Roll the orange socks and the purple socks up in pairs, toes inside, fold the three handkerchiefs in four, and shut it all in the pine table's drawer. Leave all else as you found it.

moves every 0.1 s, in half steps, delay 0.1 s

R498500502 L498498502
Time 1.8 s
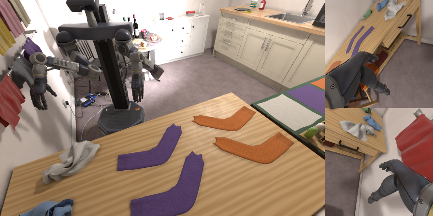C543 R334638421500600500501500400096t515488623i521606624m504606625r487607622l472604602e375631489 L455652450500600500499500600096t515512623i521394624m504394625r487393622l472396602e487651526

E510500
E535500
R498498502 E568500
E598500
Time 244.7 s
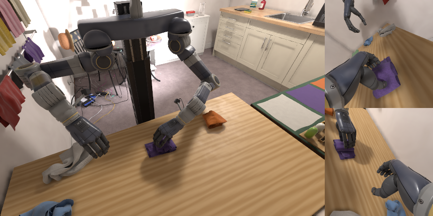C543 R436624334500600500586500449050t515514624i521579625m504580625r487580622l472582609e357582398 L497658363475596487586528543058t515490625i521416626m504418626r488417622l473418611e571630444

L499506502498500504500i500504500m500505500r500505500e499500502
L499500502498500504500t500496500i500504500
L502500501t500496500i500505500m500505500r500505500
L501502503498500504500t500496500i500505500
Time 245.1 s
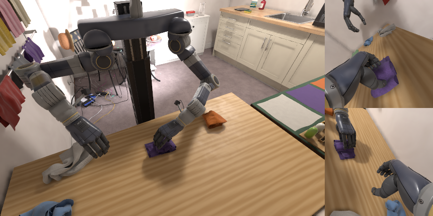C543 R436624334500600500586500449050t515514624i521579625m504580625r487580622l472582609e357582398 L497660362473595486585530542050t515487625i521421626m504423626r488422622l472410609e570630445

L499502502t500496500i500506500m500504500r500504500
L499502502498500504500t500496500
L499502502498500504500t500495500i500505500m500504500r500504500
L501502503498500505500t500495500
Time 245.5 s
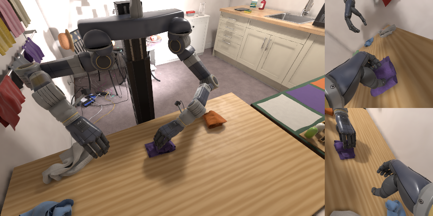C543 R436624334500600500586500449050t515514624i521579625m504580625r487580622l472582609e357582398 L496660362471594485585533542040t515483625i521427626m504427626r488426622l472410609e569631446

L501502503498500505500t500495500i500504500m500505500r500505500
L499502502498500505500t500495500
L499502502498500505500t500495500i500504500m500505500r500505500
L499502502496500505500t500495500
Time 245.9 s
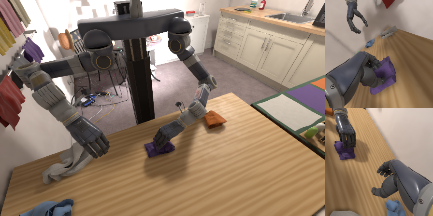C543 R436624334500600500586500449050t515514624i521579625m504580625r487580622l472582609e357582398 L496661362467593484583537541031t515477625i521431626m504432626r488431622l472410609e568633448

L502502501495500506500t500497499i500504499m500502499r500506500
L502502501497500507500t501493498i500506498m500503499r500507500
L501502503497500507500t501489497i500508498m500504499
Lt501489497
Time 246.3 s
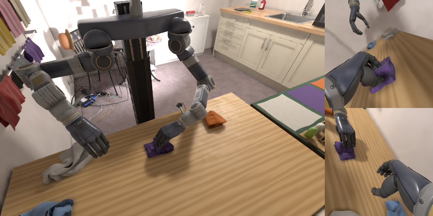C543 R436624334500600500586500449050t515514624i521579625m504580625r487580622l472582609e357582398 L496661362463591481582542540021t515472624i521436625m504435625r488438622l472410609e567635450

hold
Lr500501500
Lt500495499i499504499
Lm500502499r500502500
hold
Lt501494499i500505499
hold
Lm501502500
Lr500502499
Lm500503500
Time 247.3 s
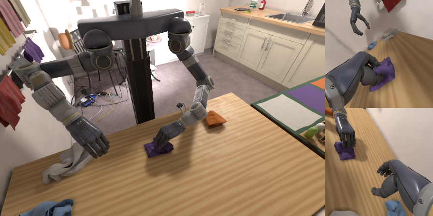C543 R436624334500600500586500449050t515514624i521579625m504580625r487580622l472582609e357582398 L496661362462590481581543540013t515467623i521439625m504438625r488441622l472410609e566636451

Lt501493498
Li500505498r500502500
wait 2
L499494502502500495500i500505499
L497486501505500489500
L497482501506500487500
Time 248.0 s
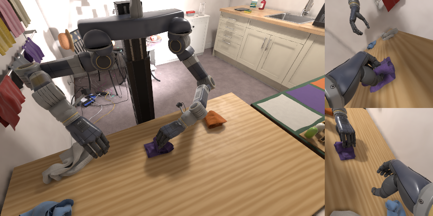C543 R436624334500600500586500449050t515514624i521579625m504580625r487580622l472582609e357582398 L496660362464592482582540541013t516467623i521440625m504439625r488442622l472410609e567635450

L499482502508500488500
L499484502508500488500m500502499
L498484499507500485500
L496482500508500482500e519460454
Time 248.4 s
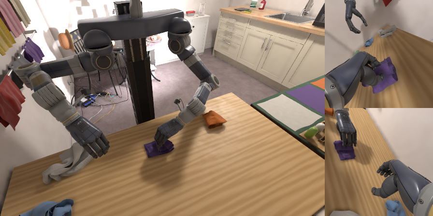C543 R436624334500600500586500449050t515514624i521579625m504580625r487580622l472582609e357582398 L496657362474596487586529543012t516467623i521440625m504439625r488443622l472410609e570630444

L494482499511502476500
L490484498512502473500
L489484495512502473500
L486486496512502473500
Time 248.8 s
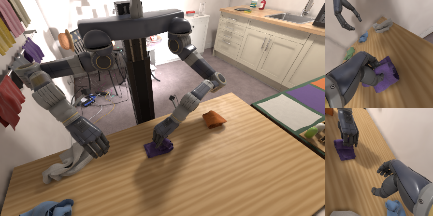C543 R436624334500600500586500449050t515514624i521579625m504580625r487580622l472582609e357582398 L495654362492600496590509543012t516467623i521440625m504439625r488443622l472410609e573620432

L486488496512500473500
L486492496512500473500
L485496495512502475500
L485498495512502475500
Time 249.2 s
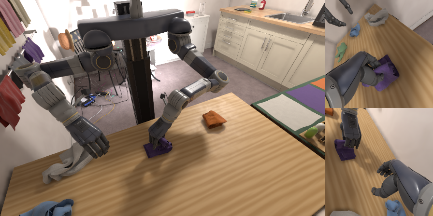C543 R436624334500600500586500449050t515514624i521579625m504580625r487580622l472582609e357582398 L493652360513599505590486542012t516467623i521440625m504439625r488443622l472410609e569610418

L485498495512502475500e459456446
L485498495512502475500e453456448
L485498495512500475500
L485500495512500475500
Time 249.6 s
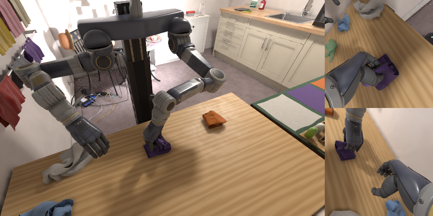C543 R436624334500600500586500449050t515514624i521579625m504580625r487580622l472582609e357582398 L490652359532594514585465539011t516466623i521440625m504439625r488443622l472410609e560601406

L485500495512502475500
L485502495512502475500
L486504496512502475500r500501500
L488508497511500476500
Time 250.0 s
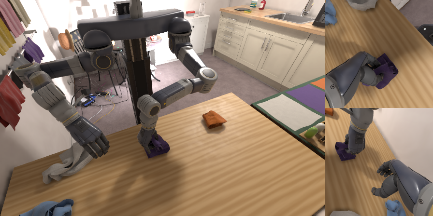C543 R436624334500600500586500449050t515514624i521579625m504580625r487580622l472582609e357582398 L487652358550584522577446534011t516466623i521441625m504440625r488443622l472410609e547595398

L488510497509500476500
L488514497509502476500
L488516497511502476500
L488514497511502476500
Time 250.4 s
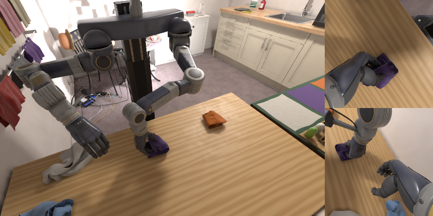C543 R436624334500600500586500449050t515514624i521579625m504580625r487580622l472582609e357582398 L485654357565571528565430528011t516466623i521441625m504440625r488443622l472410609e532592394

L490512498511502476500
L492510499505500485500
L496508500
L499504502
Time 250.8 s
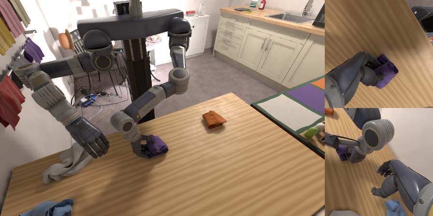C543 R436624334500600500586500449050t515514624i521579625m504580625r487580622l472582609e357582398 L483656356574560532555420524010t516466623i521441625m504440624r488443622l472410609e517592394

hold
hold
hold
L499500502
L497502501
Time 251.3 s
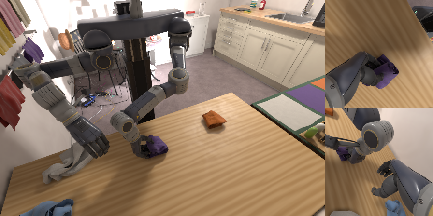C543 R436624334500600500586500449050t515514624i521579625m504580625r487580622l472582609e357582398 L483657356574560531555420524010t516466623i521441625m504440624r488443622l472410609e517592394

Lt500495499
Lt500496499
Lt500498500i500501500m501500500r500498500l500506501
L501496503t500502500i500497500m500497500r500496500l500513502
Lt499505501i500494501m500495501r500496500l502518500
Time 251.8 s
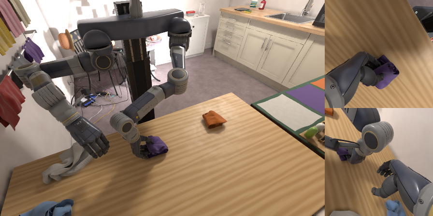C543 R436624334500600500586500449050t515514624i521579625m504580625r487580622l472582609e357582398 L482657356574560531555420524011t516466623i521441625m504440625r488443622l472411609e516592394

Lt499505501i500495500r500493499l500515499
Lt499504501
Lt500505500i500496500m500496500r500493500l499501499
Lt500503500
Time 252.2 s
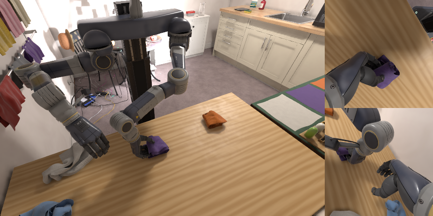C543 R436624334500600500586500449050t515514624i521579625m504580625r487580622l472582609e357582398 L482657356574560531555420524022t515471624i521435625m504435625r488436621l473431609e516592394

L501496503t500503500i500497500m500496500r500496500l500497500
Lt500504500i500496500m500496500r500496500l500496500
L498494504r500496500
L497494503498500504500t500504500i500497500m500497500r500496500l500497500
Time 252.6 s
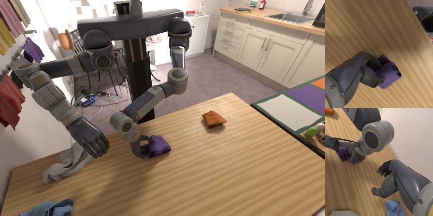C543 R436624334500600500586500449050t515514624i521579625m504580625r487580622l472582609e357582398 L482657356574560531555420524032t515476624i521430625m504429625r488429622l472427609e516592394

L494492499497500507500t500504500i500497500m500497500r500497500l500497500
L493492497496500509500r500497500l500497500
L488492497495500511500t500503500i500497500m500497500r500497500l500497500e508490497
L486492496495500511500
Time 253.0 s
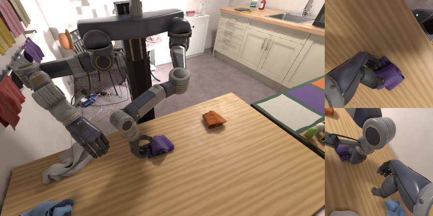C543 R436624334500600500586500449050t515514624i521579625m504580625r487580622l472582609e357582398 L480656355571564530558423525038t515480624i521427625m504426625r488426622l472424609e517592394

L486490496496500509500t500503500i500497500m500497500r500497500l500497500
L490488498496500509500
L494488499495500511500i500498500m500498500
L499486502493496516500
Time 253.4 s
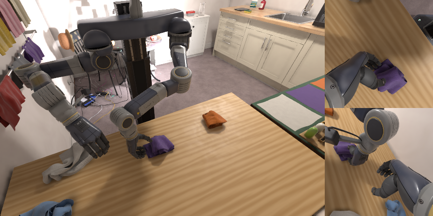C543 R436624334500600500586500449050t515514624i521579625m504580625r487580622l472582609e357582398 L477654353566570528564428528044t514483624i521424625m504423625r488423622l472421609e519590393

L505480504490494522500t501501500i500499500m500499500r500499500l501499500
L508474506488494525500
L510472507487494525500t500502500i500499500m500499500r500499500l500498500
L512468508487492523500l500499500
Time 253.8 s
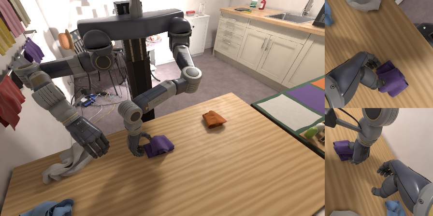C543 R436624334500600500586500449050t515514624i521579625m504580625r487580622l472582609e357582398 L477650353554581524573441535047t515484624i521422625m504422625r488422622l473420609e531591394

L512468508489492524500i500498500m500499500r500499500l500499500
L513470506488494525500t500501500e562506519
L516470507487492523500i499500500
L519472511489486519500
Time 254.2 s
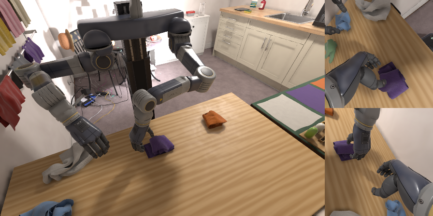C543 R436624334500600500586500449050t515514624i521579625m504580625r487580622l472582609e357582398 L479644354536591519580459543049t515485624i521421625m504421625r488421622l473418609e546592397

L525476513490478513500t500498500i500501500m500501500l500501500
L533478515491476511500t500499500
L542478519491476511500r500501500
L551480523491476511500i500501500
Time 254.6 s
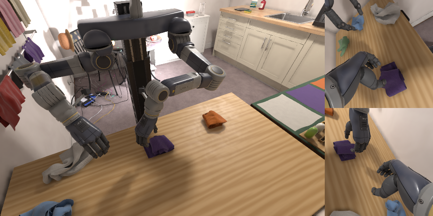C543 R436624334500600500586500449050t515514624i521579625m504580625r487580622l472582609e357582398 L484639356523596515577473557048t515485624i521421625m504422625r488421622l473419609e558594403

L558480526491476511500t500499500l500501500e562508548
L564480529491476509500m500501500r500501500
L569480531491476509500r500501500l500501500
L575482534491476511500t500495500i500503500m500502500
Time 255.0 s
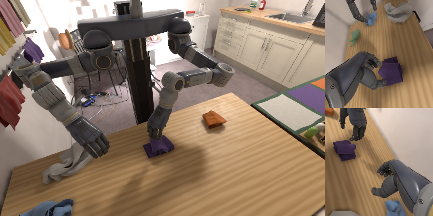C543 R436624334500600500586500449050t515514624i521579625m504580625r487580622l472582609e357582398 L496635361512599511567484573047t515484624i521422625m504422625r488422622l472420609e572597414

L572484535491478509500t500499500i500501500m500501500e553518577
L545490523494486504500
L514496508
hold
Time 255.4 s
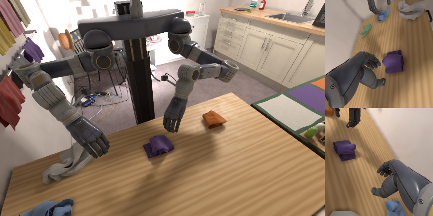C543 R437624334500600500586500449050t515514624i521579625m504580625r487580622l472582609e357582398 L509631367504600506555493583044t515482624i521424625m504424625r488422622l472420609e583601429

hold
L499500502500500500500
hold
L520498509499494502500t500499500i500501500r500501500l500501500
